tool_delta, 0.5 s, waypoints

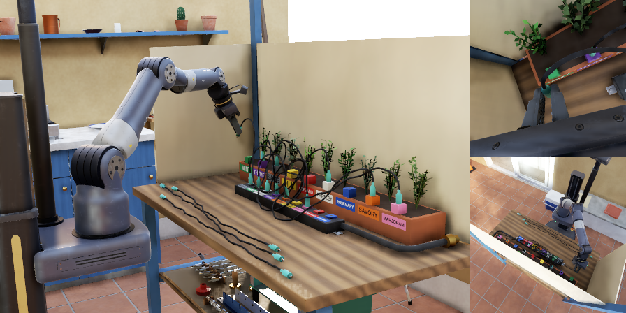R 0 303 2131, 36 87 33, 34 21 -92, 12. Base. Camera 505, -1 19 98, 100 4 0

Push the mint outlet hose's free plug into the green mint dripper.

R504500556490530479488
